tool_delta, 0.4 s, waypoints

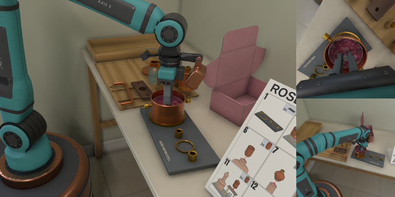R 71 446 785, 0 100 0, 26 0 97, 15. Camera 531, 1 49 87, 100 -2 0

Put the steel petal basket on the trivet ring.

R500501501500500500515
